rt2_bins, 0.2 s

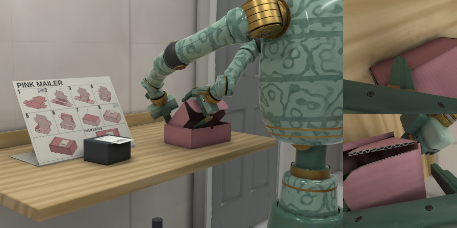R 494 59 128, 82 -1 -57, 57 0 82, 110. L 583 84 64, 0 -50 -87, -43 -78 45, 0. Base. Camera -714 1315 386, 72 -68 -15, -69 -73 1

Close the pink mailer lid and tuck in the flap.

0 135 128 127 129 108 128 0 128 128 128 128 128 128 255 128 128 128
